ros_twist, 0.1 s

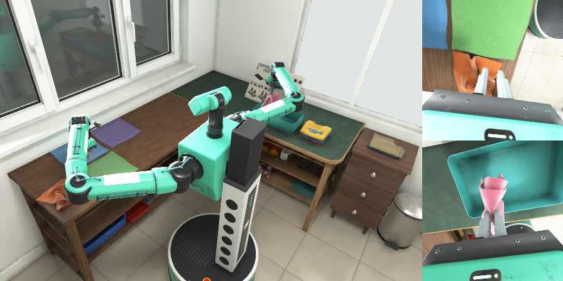R 102 -864 969, 3 0 -100, -100 8 -3, 8. L 593 321 952, 1 -1 -100, -100 9 -1, 18. Base. Camera -528 1008 1963, 41 -69 -60, -84 -54 5

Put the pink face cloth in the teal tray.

right_twist: {linear: {x: 0.029, y: -0.087, z: -0.048}, angular: {x: -0.04, y: -0.46, z: 0.02}}
right_gripper: {position: 0.004}
left_twist: {linear: {x: 0.000, y: 0.000, z: 0.000}, angular: {x: 0.00, y: 0.00, z: 0.00}}
left_gripper: {position: 0.018}
cmd_vel: {linear: {x: 0.000, y: 0.000}, angular: {z: 0.00}}
